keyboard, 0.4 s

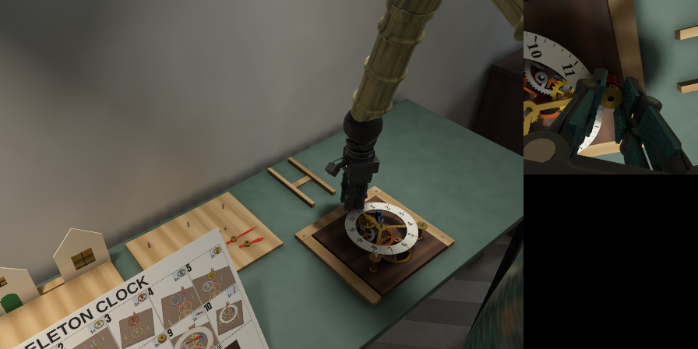R 211 835 892, -1 100 0, -13 0 99, 20. Base. Camera 918, -2 64 77, 100 3 0

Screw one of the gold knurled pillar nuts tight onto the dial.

> s1 q5 z18
